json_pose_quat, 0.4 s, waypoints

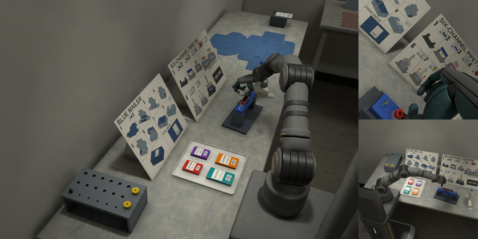R 322 -482 159, 3 -2 -100, 99 -11 4, 10, tips 15 24 90, 14 56 92, 6 36 62. Base. Camera 104 736 991, 30 -72 -63, -92 -40 2
{"arm": {"position": [0.322, -0.482, 0.159], "rotation": [0.020, 0.746, 0.666, 0.004], "gripper": 0.010, "thumb": [0.015, 0.024, 0.090], "index": [0.014, 0.056, 0.092], "middle": [0.006, 0.036, 0.062]}, "base": [0.000, 0.000, 0.000]}

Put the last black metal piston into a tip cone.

{"arm": {"position": [0.372, -0.330, 0.200], "rotation": [-0.045, 0.733, 0.678, -0.028], "gripper": 0.011, "thumb": [0.015, 0.023, 0.090], "middle": [0.006, 0.037, 0.061]}}
